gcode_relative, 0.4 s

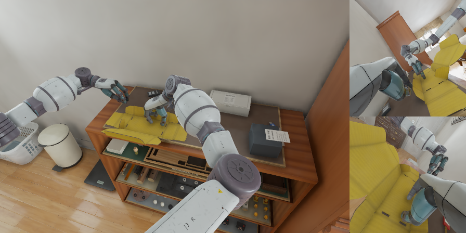R 827 -59 35, 1 0 -100, 0 100 0, 23, tips 21 28 153, 22 88 155, 9 55 93. L 885 145 85, 0 -65 -76, -1 76 -65, 0, tips 21 -49 153, 30 -64 154, 6 -63 154. Base. Camera 193 -401 715, 69 26 -68, 31 -95 -5

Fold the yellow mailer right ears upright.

T1 G91 G1 X0.0 Y0.0 Z0.0 A0.0 B0.0 C0.0 S27.2
T2 G91 G1 X-12.2 Y-5.3 Z-35.8
